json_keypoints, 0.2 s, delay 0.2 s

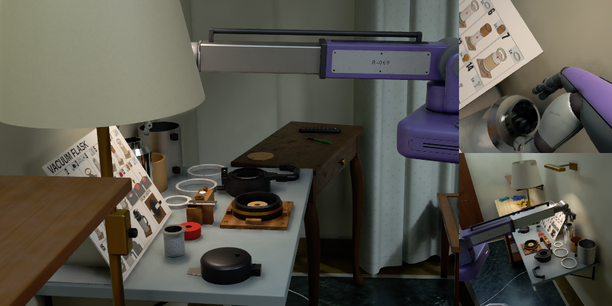R 799 464 207, 0 0 -100, 63 78 0, 73, tips 15 3 122, 24 92 122, 7 92 123, -9 31 78, -18 32 70. Base. Camera -425 1931 694, 50 -82 -28, -86 -52 -4
{"arm": {"points": [799.1, 464.2, 327.2, 769.9, 427.9, 207.1, 828.9, 500.5, 207.3], "thumb": [14.9, 3.3, 122.3], "index": [23.9, 92.0, 122.3], "middle": [6.6, 91.6, 123.0], "ring": [-8.8, 31.4, 78.5], "little": [-17.9, 32.2, 69.8]}, "base": [0.0, 0.0, 0.000]}

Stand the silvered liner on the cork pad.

{"arm": {"points": [797.6, 463.6, 323.2, 768.5, 427.4, 203.1, 827.3, 499.8, 203.3], "thumb": [15.1, 3.5, 122.2], "index": [23.9, 92.0, 122.6], "middle": [6.5, 91.8, 123.0], "ring": [-8.9, 31.4, 77.4], "little": [-17.6, 32.9, 70.9]}}
